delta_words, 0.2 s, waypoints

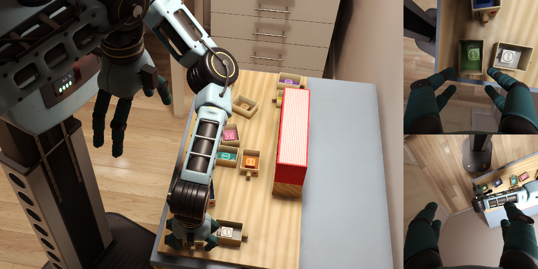R -112 561 540, 0 100 0, 53 0 85, 112, tips 19 -66 131, 19 66 131, -19 66 131, -19 -66 131. L -27 1003 573, 0 98 17, 100 0 -4, 54, tips 19 36 131, 19 -35 131, -19 -35 131, -19 35 131. Base. Camera 1873, 0 74 67, 100 1 0

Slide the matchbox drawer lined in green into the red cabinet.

R near 1 tipaway 0 L down 20 near 1 tipaway 0 open 1t500500500i500500500m500501500r500500500 B500500500
